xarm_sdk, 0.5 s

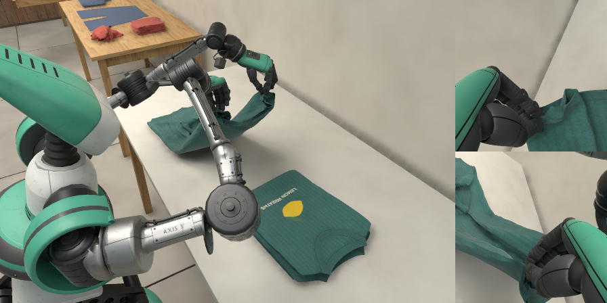R 493 65 298, 27 4 -96, 58 79 19, 0, tips 13 50 120, 17 59 126, 2 56 126, -13 51 121, -28 52 109. L 686 94 294, 26 4 -97, -77 61 -18, 0, tips 15 -39 125, 22 -52 126, 3 -53 126, -12 -47 122, -27 -49 109. Base. Camera 146 -719 793, 35 72 -60, 88 -47 -4
right.set_servo_cartesian([493.5, 65.2, 298.2, 168.6, 11.0, 141.7])
right.set_gripper_position(0)
right.move_thumb(13.0, 50.5, 119.9)
right.move_index(17.2, 58.9, 125.7)
right.move_middle(2.1, 56.1, 125.6)
right.move_ring(-12.9, 50.5, 121.2)
right.move_little(-27.9, 52.5, 109.0)
left.set_servo_cartesian([685.5, 94.3, 294.4, -169.2, 10.7, -126.0])
left.set_gripper_position(0)
left.move_thumb(15.1, -39.0, 125.0)
left.move_index(22.0, -51.6, 126.0)
left.move_middle(3.2, -53.1, 126.0)
left.move_ring(-12.5, -47.5, 121.9)
left.move_little(-27.2, -49.2, 109.0)
base.move(0.0, 0.0, 0.0)

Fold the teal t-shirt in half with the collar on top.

right.set_servo_cartesian([499.9, 60.5, 349.6, 165.6, 14.1, 141.4])
right.set_gripper_position(4)
right.move_thumb(19.2, 70.6, 108.8)
right.move_index(19.4, 38.0, 116.7)
right.move_middle(4.3, 45.1, 120.5)
right.move_ring(-12.9, 50.4, 121.2)
right.move_little(-27.8, 52.4, 109.0)
left.set_servo_cartesian([692.1, 92.1, 345.7, -166.0, 13.9, -124.4])
left.set_gripper_position(3)
left.move_thumb(19.9, -76.5, 105.3)
left.move_index(19.3, -30.8, 115.3)
left.move_middle(4.7, -41.2, 119.8)
left.move_ring(-12.4, -47.3, 121.9)
left.move_little(-27.1, -49.2, 109.0)
base.move(-0.1, 0.1, 0.0)
